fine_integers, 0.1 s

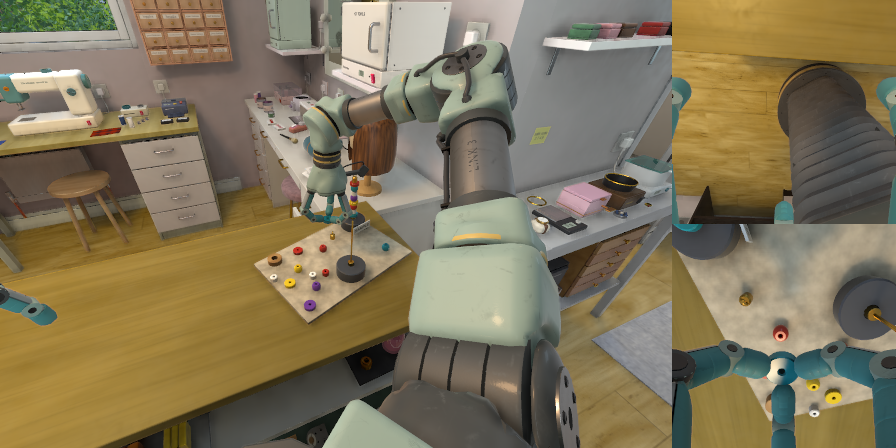R 421 -569 109, 1 0 -100, -44 90 -1, 20, tips 0 -19 132, 15 8 132, -15 8 132. L 452 8 263, 0 0 -100, 0 -100 0, 142, tips 0 82 147, 71 -41 147, -71 -41 147. Head -57 36. Camera 73 -76 535, 44 -68 -59, -83 -55 0
42126,-56913,10935,-7006,30549,-94,2025,0,-1942,13235,1527,842,13219,-1538,839,13213,45164,767,26289,-31400,-5,40,14210,0,8201,14657,7110,-4104,14652,-7110,-4102,14653,-9881,6244

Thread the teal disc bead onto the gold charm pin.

37852,-55252,15654,-7833,30470,10,532,0,-1521,13002,928,460,12824,-932,464,12824,45217,758,26256,-31399,-2,39,14210,0,8202,14656,7110,-4104,14652,-7110,-4102,14653,-9872,6245
